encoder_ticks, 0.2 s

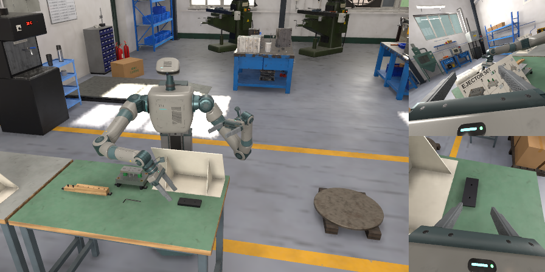R joints 72 21 -75 84 86 -63 -23, 688 58 928, 9 58 -81, 99 -16 0, 86. L joints 5 33 47 142 -80 77 -18, 442 312 1185, 71 -70 -8, -71 -70 -13, 128. Torso joints 717. Base. Camera 2159 284 2002, -90 -3 -44, -3 100 -1
2871,2282,1193,3004,3021,1328,1789,86,2110,2429,2580,3669,1137,2929,1839,128,717,0,0,2048

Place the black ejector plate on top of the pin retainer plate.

2871,2284,1193,3003,3021,1328,1787,86,2112,2430,2574,3672,1133,2928,1844,128,717,0,2,2049
